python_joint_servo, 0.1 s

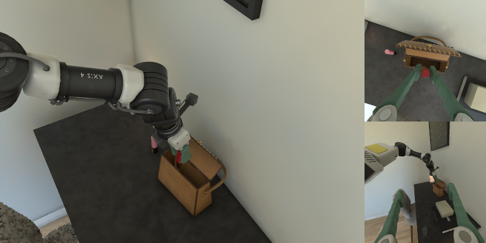R joints 59 28 -15 142 -61 -5 -102, 422 -4 445, 19 98 -7, 98 -19 4, 124. L joints -32 129 34 81 -47 10 -50, 669 587 203, 30 9 -95, 16 -99 -4, 20. Torso joints 442. Camera 347 69 959, 37 59 -72, 86 -52 2
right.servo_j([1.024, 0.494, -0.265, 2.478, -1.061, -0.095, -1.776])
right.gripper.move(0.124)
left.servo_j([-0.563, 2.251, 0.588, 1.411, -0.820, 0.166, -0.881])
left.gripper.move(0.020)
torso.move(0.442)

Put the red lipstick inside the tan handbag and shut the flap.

right.servo_j([1.025, 0.494, -0.266, 2.480, -1.061, -0.095, -1.775])
left.servo_j([-0.628, 2.301, 0.590, 1.318, -0.797, 0.222, -0.889])
left.gripper.move(0.000)
